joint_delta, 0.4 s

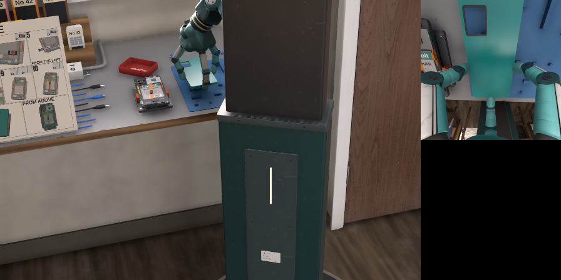R joints -51 -4 106 26 -72 138, 251 283 52, 0 -1 -100, 3 -100 1, 82, tips 0 -50 152, 44 25 152, -41 24 152. Torso joints 821. Base. Camera -1395 -237 979, 80 24 -55, 26 -96 -5

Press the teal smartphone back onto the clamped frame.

R340544464398558680485t500517497i479486495m520489495 B500500500
